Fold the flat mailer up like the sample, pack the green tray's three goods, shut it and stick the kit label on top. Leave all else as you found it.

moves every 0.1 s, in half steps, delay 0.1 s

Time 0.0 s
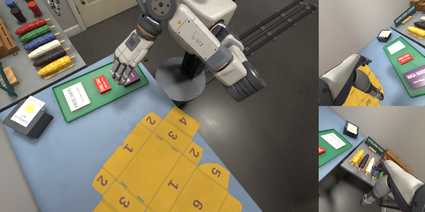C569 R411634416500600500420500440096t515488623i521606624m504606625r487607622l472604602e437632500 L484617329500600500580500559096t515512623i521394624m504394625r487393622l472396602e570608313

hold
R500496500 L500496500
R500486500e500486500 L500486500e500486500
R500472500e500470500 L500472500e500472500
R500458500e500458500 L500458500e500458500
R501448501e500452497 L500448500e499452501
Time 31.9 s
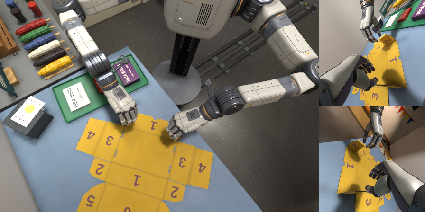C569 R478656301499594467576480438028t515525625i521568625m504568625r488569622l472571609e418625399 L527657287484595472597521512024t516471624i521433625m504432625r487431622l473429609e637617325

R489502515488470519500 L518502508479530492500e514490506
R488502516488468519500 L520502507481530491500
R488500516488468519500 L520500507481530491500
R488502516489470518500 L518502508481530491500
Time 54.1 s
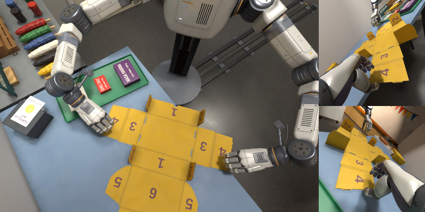C569 R454673299518597486577477440045t516517624i521577625m504577625r488577622l473579609e421636398 L584673262477597497597523511045t515483625i521423625m504423626r487423621l473420609e653629336

R501522499 L501522501
R500514500 L500514500
R501508499 L497508500
R506504497 L491504502
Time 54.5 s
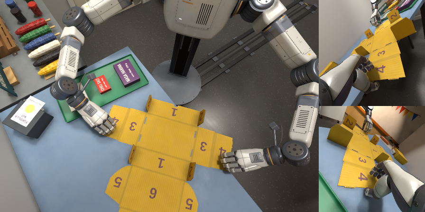C569 R454678299518597486577477441045t516517624i521577625m504577625r488577622l473579609e421639398 L585678263477597497597523511045t515483625i521423625m504423626r487423621l473420609e653631336

R513500496 L487500504
R517500495 L484500506
R517500495t499500500 L483500505
R517502495 L484502504
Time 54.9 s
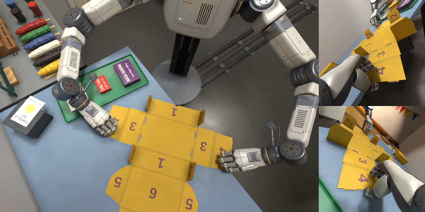C569 R457679298518597486577477441045t515516624i521577625m504577625r488577622l473579609e422639397 L582679263478597497597523510045t515484625i521423625m504423626r487423621l473420609e653631336

R514502495 L487502504
R510504496t501502500 L491502502t501498499
R507504496t502504500 L493504501
Rt503506500 Lt503496499
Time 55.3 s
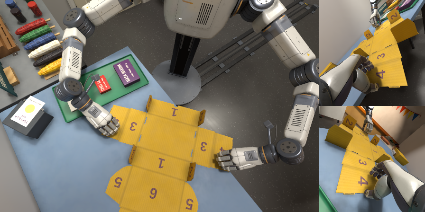C569 R458678298518597486577478441050t513512624i521577625m504577625r488577622l473579609e422639397 L580679264478597497597522511048t513487624i521423625m504423626r487423621l473420609e653631336

Rt503508500 L497504500501500501500t503494500
Rt504509500
Rt504510499 Lt504492500
R504504499t504511499 L496502501
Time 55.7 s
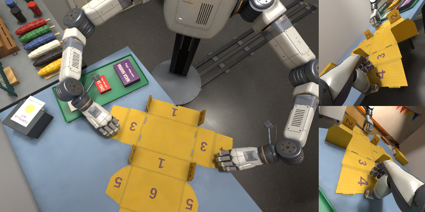C569 R458678298517598486577478441050t513512624i521577625m504577625r488577622l473579609e422639397 L580679264478597497597522511048t513487624i521423625m504423626r487423621l473420609e652631336

R506498500t504512499 L496496501t504492500
R507488499t505512499 L494488503t504491500
R509476498t505513499 L493476501t505490500
R510466496t505513499 L490466504t505488499
R516462496t505514499 L486460505t505486499
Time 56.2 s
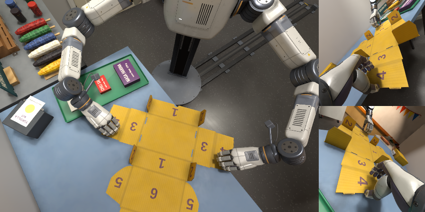C569 R459675297517598486577478441049t514513624i521577625m504577625r488577622l473579609e422638396 L580675264478598497597522511051t513489625i521423625m504423626r487423621l473420609e653630336

R522458494t506515499 L478458506t506485499
R530460492t506516498 L471460507t506484498
R537462490t506517498e501482486 L466462510t507483498e495480494
R542470489 L460468512t507481498
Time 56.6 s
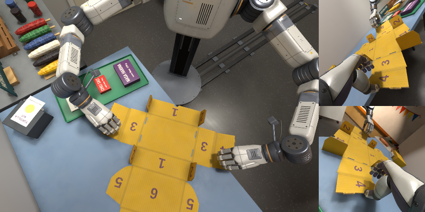C569 R463666296517598486577478441049t513512624i521577625m504577625r488577622l473579609e422634394 L576667265478598497597522511051t513489625i521423625m504423626r487423621l473420609e653626335

R539476489t507518498 L460474512t507480498
R519482494t507518498 L480482505t507480497
R489492502t508518498 L509492495t507481497
R451512512 L547512484t506487498
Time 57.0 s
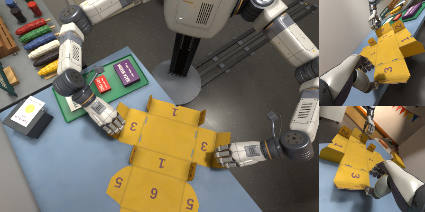C569 R466662296517598487578478441034t519528623i521577625m504577625r488577622l473579609e422632393 L573662266478598497597522510034t519472622i521423625m504423626r487423621l473420609e652624334

R427530521t499495501 L572528478t499505501
R437558520t495487502 L564558485t496513502
R466578510t495486502 L533578492t495514502
R510566496 L490566501e494518500
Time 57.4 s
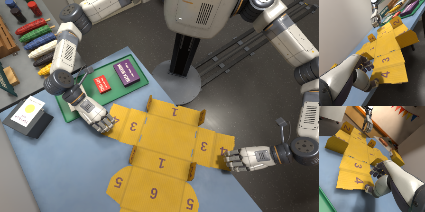C569 R454672299518597486577477441041t517521624i521577625m504577625r488577622l473579609e421637398 L584672263477597498597523511041t517479624i521423625m504423626r487423621l473420609e654629336

R543530485t498496500e509510489 L457530509
R554486486e507492480 L446486514
R550458487e505484479 L450460516
R550452487e505482476 L451454515t500499500
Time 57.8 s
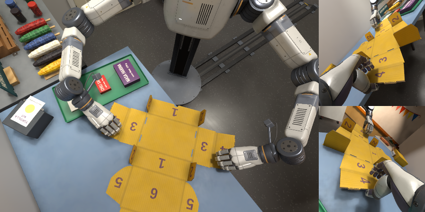C569 R462673297518597486577477441046t514515624i521577625m504577625r488577622l473579609e422638396 L577673265477597498597523511046t515485624i521423625m504423626r487423621l473420609e653629335

R556464484t501502500 L444462516
R562476482t501503500 L437476517
R563488480 L435486518t501498500
R566502480t501503500 L434502520t501497500
